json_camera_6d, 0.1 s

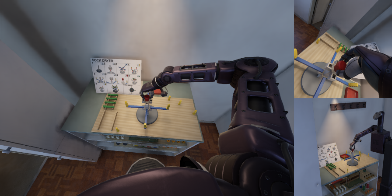R 1 -4 587, 0 60 80, -98 -16 12, 25, tips 12 20 104, 20 57 105, 4 59 105, -8 36 47, -18 35 43. Base. Camera 708, 0 -60 -80
{"arm": {"position": [0.001, -0.004, 0.587], "rotation": [-0.203, 0.783, -0.588, -0.979, -0.164, 0.120], "gripper": 0.025, "thumb": [0.012, 0.020, 0.104], "index": [0.020, 0.057, 0.105], "middle": [0.004, 0.059, 0.105], "ring": [-0.008, 0.036, 0.047], "little": [-0.018, 0.035, 0.043]}, "base": [0.000, 0.000, 0.000]}

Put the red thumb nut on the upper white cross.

{"arm": {"position": [0.001, -0.004, 0.587], "rotation": [-0.515, 0.685, -0.516, -0.857, -0.415, 0.305], "gripper": 0.010, "thumb": [0.014, 0.038, 0.099], "index": [0.018, 0.048, 0.103], "middle": [0.004, 0.050, 0.102], "ring": [-0.009, 0.035, 0.047], "little": [-0.018, 0.035, 0.042]}, "base": [0.000, 0.000, 0.000]}
